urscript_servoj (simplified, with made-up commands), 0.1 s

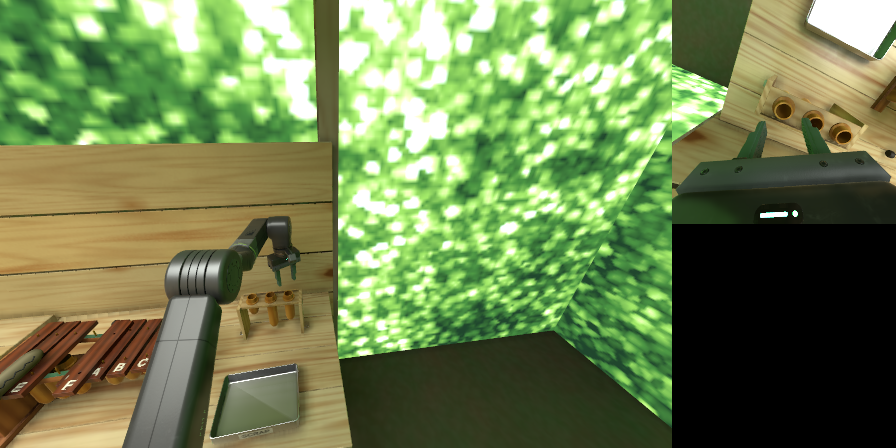R joints 70 64 29 0 87 -35, 248 -703 255, 0 0 -100, 57 82 0, 50. Torso joints 492. Base. Camera -142 -92 808, 27 -87 -41, -96 -30 0
servoj([1.2195, 1.1123, 0.5088, 0.0003, 1.5143, -0.6098])
rq_move(140)
set_torso([0.492])
set_base([0.000, 0.000, 0.0000])

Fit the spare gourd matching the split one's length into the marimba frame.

servoj([1.2197, 1.1365, 0.5521, 0.0004, 1.4466, -0.6098])
